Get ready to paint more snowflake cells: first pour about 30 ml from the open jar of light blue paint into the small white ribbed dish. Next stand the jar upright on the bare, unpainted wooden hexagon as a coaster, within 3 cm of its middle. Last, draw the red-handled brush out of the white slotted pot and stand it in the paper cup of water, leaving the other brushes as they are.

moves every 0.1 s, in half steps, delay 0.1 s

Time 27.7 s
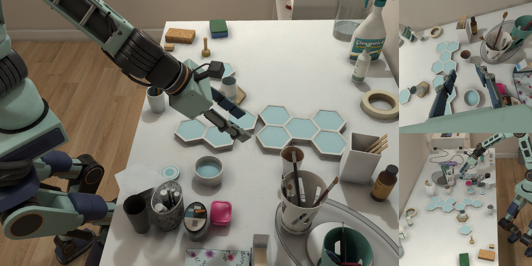C547 R512644385566575507504507400058e397548409

R561480412504522493500
R561484412504522495497
R563488419502520494500
R563494427501514496500
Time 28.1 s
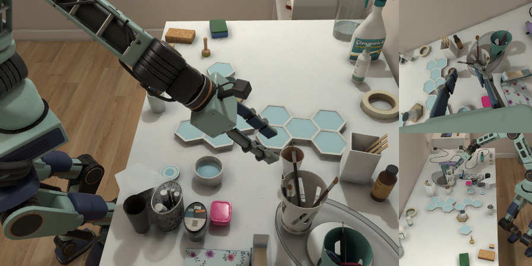C547 R526639365569573499488510401050e409554405

R548502446501508498500
R533508468
R517506486
R506502494
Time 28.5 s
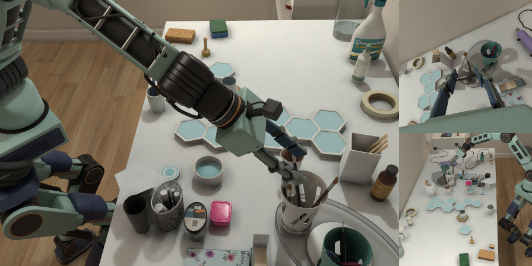C547 R535640355569572496483510402050e416560401

R500498500499500497500
hold
hold
hold
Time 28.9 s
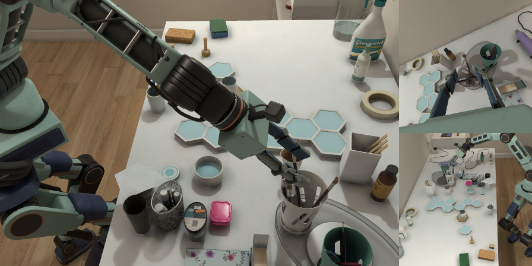C547 R535640355570571495483510402050e416560401

hold
hold
hold
hold
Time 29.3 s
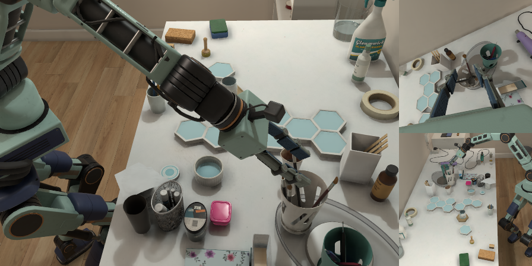C547 R535640355570571495483510402050e416560401

hold
hold
hold
hold
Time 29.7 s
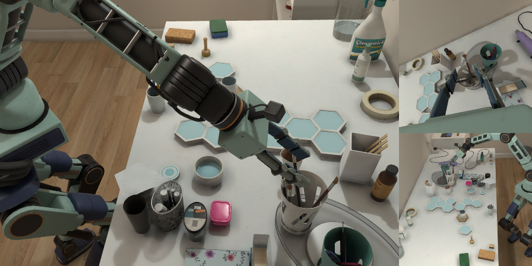C547 R535640355570571495483510402050e416560401

hold
hold
hold
hold
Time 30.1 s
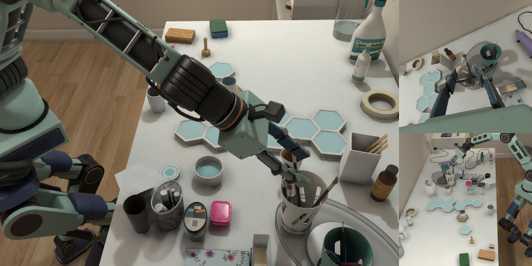C547 R535640355570571495483510402050e416560401

hold
hold
hold
hold
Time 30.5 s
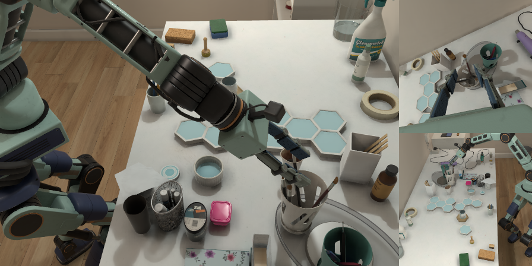C547 R535640355570571495483510402050e416560401

hold
hold
hold
hold
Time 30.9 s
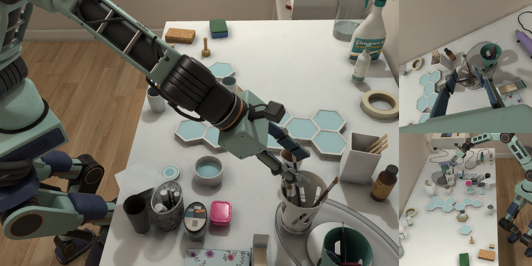C547 R535640355570571495483510402050e416560401

hold
hold
hold
hold
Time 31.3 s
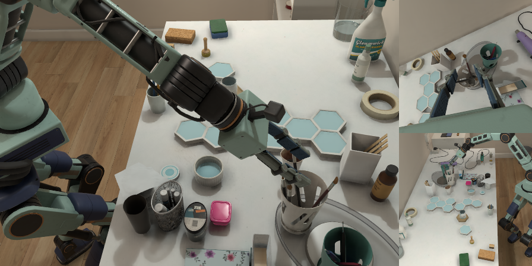C547 R535640355570571495483510402050e416560401

hold
hold
hold
hold
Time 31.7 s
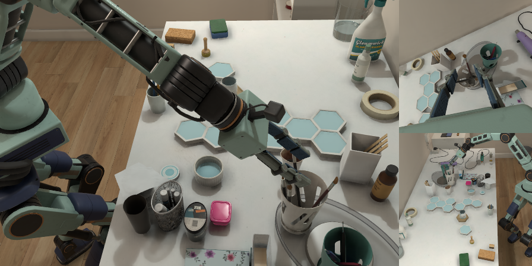C547 R535640355570571495483510402050e416560401

hold
hold
hold
hold
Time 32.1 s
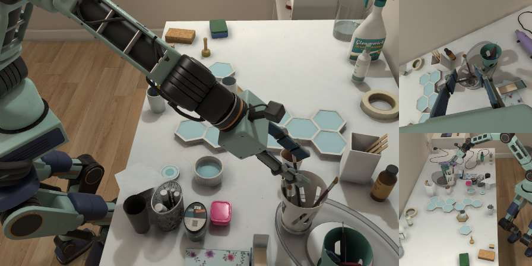C547 R535640355570571495483510402050e416560401

hold
hold
hold
hold
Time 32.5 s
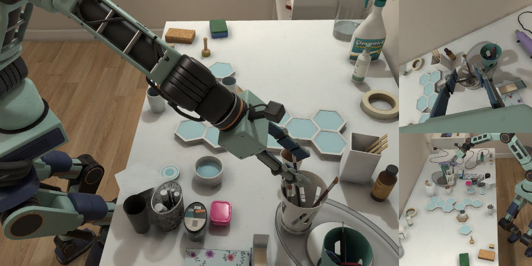C547 R535640355570571495483510402050e416560401

hold
hold
hold
hold
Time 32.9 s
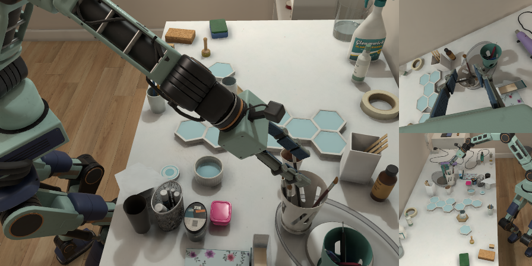C547 R535640355570571495483510402050e416560401

hold
hold
hold
hold
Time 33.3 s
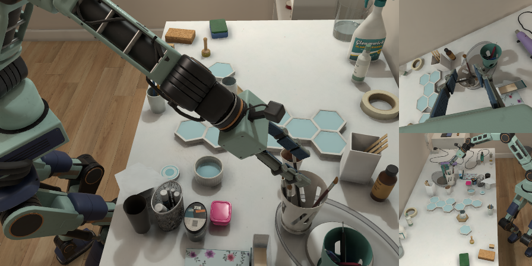C547 R535640355570571495483510402050e416560401

hold
hold
hold
R516514497500500500495
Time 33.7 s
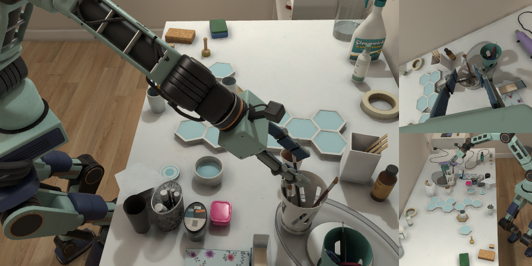C547 R535640355570571495483510402050e416560401

R529528494500500500487
R540542492
R545542491499500497488
R542540492
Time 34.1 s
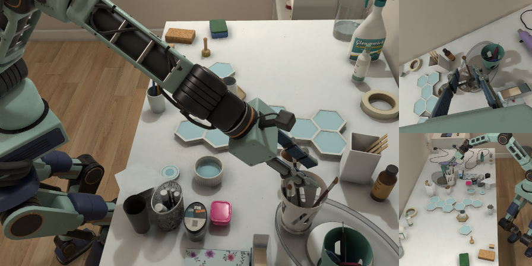C547 R542646354570572495483510402035e423567398

R537536497501502498496
R528528496
R521522498500500500500
R513512498
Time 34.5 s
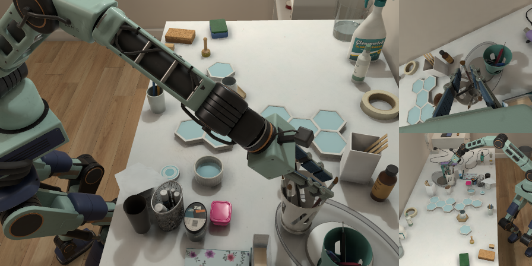C547 R549654353570571495483510402028e429574397

R504504499
hold
R500500500498500499472
hold
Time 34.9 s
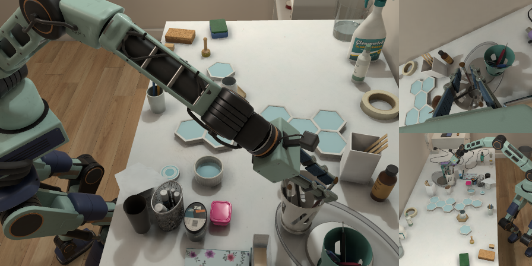C547 R550655353570571495483510402028e429575397

hold
hold
hold
hold
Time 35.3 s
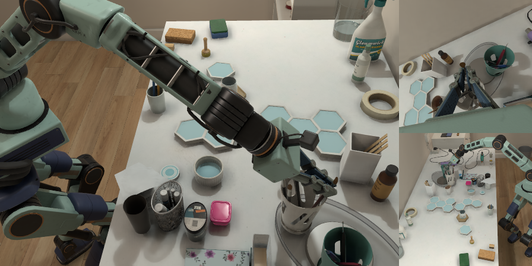C547 R550655353570571495483510402006e429575397

hold
hold
R501482498
R504462495
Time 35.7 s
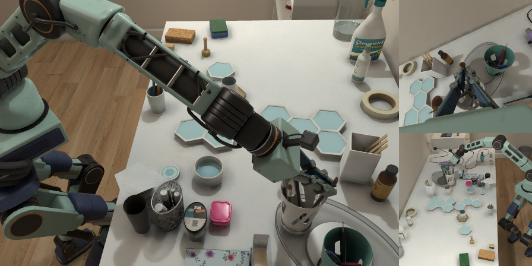C547 R550655353570571495483510402006e429575397

R506440494
R509428492e495492503
R509420490
R509420490
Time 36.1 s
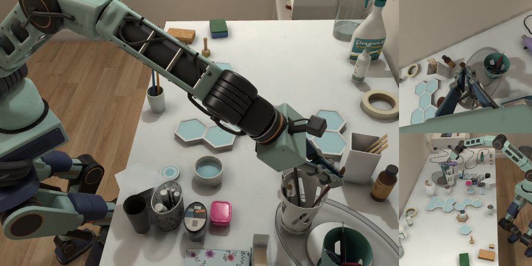C547 R552641351570571495483510402006e429573398

R511422493
R511420493
R511420497500498500500
R513428511498494499500
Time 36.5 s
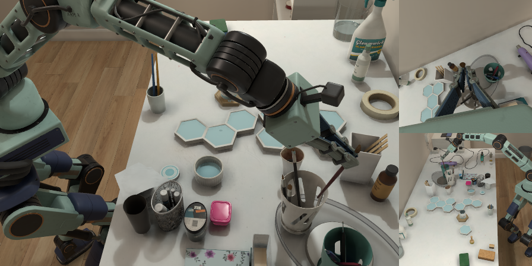C547 R554623350570571495483510402006e430575398

R516458543496486501500
R518490575491478503500
R515508593489474503500
R508516595491472503500
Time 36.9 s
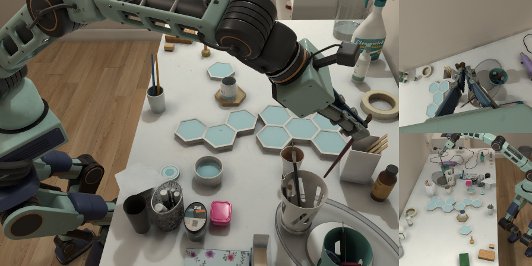C547 R557616361569572500495504400006e431574402

R499526590490472505500
R493534590490472505500
R485540588492474506500
R478540583492474504500
